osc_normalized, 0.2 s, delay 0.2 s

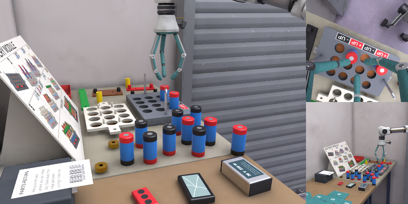R 576 -365 120, 0 0 -100, -5 100 0, 36, tips 0 -24 198, 21 12 199, -22 13 199. Base. Camera 739 512 320, -13 -94 -31, -99 13 -1

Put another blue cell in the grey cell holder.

[-0.008, 0.313, -0.025, -0.004, -0.002, -0.114, 0.55, 0.000, 0.000, 0.000, 0.000, 0.000, 0.000, 0.000, 0.000, 0.000, 0.000, 0.000, 0.000]
